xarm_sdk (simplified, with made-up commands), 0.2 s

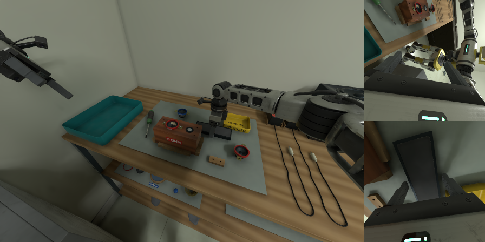R 567 -153 872, 0 0 -100, 94 -34 0, 86. L 449 369 1140, -27 -75 -60, -67 -31 68, 110. Base. Head 0 40. Camera 125 1 1294, 77 1 -64, 1 -100 0
right.set_servo_cartesian([566.7, -152.6, 872.3, 180.0, 0.1, 70.0])
right.set_gripper_position(666)
left.set_servo_cartesian([449.2, 368.8, 1140.4, 131.6, -24.7, -39.9])
left.set_gripper_position(850)
base.move(0.0, 0.0, 0.0)
head.move(0.5, 40.1)

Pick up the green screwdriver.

right.set_servo_cartesian([566.7, -151.8, 872.4, 180.0, 0.1, 70.0])
left.set_servo_cartesian([449.2, 368.8, 1140.3, 131.6, -24.7, -39.9])
